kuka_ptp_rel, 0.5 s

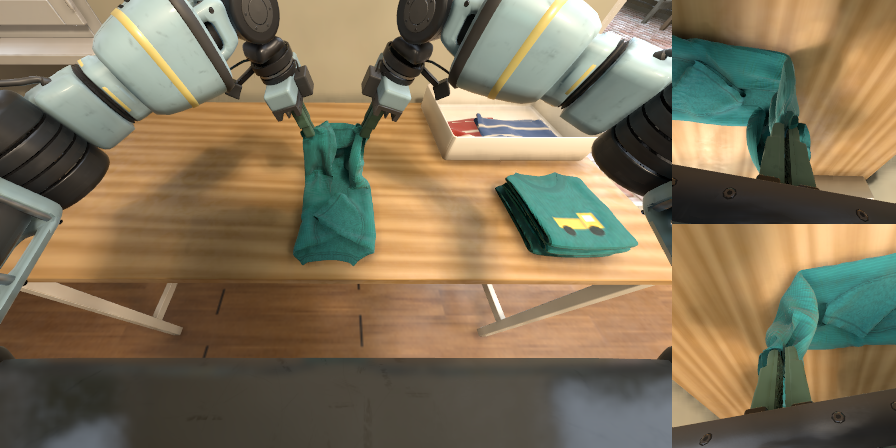R joints 127 20 -86 67 99 -79 -43, 647 -64 963, 14 32 -94, -99 0 -15, 5. L joints 121 18 -75 67 89 -85 -43, 647 59 963, 14 -31 -94, 99 -1 15, 2. Torso joints 349. Base. Head 0 55. Camera 202 0 1239, 58 0 -82, 0 -100 0

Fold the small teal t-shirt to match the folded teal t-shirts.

R: PTP_REL {A1 0.17, A2 0.42, A3 0.02, A4 1.01, A5 -0.09, A6 0.05, A7 0.60}
R: GRIP(6.7)
L: PTP_REL {A1 0.07, A2 0.40, A3 0.05, A4 1.01, A5 -0.03, A6 -0.04, A7 0.61}
L: GRIP(0.0)
SET_base({forward 2.9, left 0.0, turn_left 0.00})
